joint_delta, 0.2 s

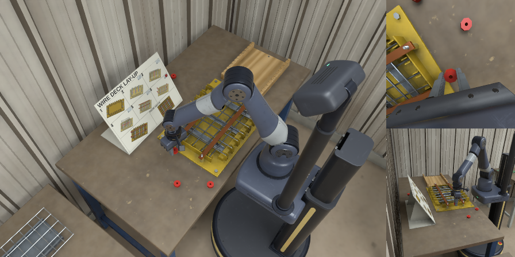R joints -29 40 91 0 49 -141, 451 217 935, 0 0 -100, 18 98 0, 29. Torso joints 551. Base. Camera -95 801 2220, 35 -46 -81, -80 -61 0

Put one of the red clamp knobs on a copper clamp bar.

R566504479493516347472 B500500500
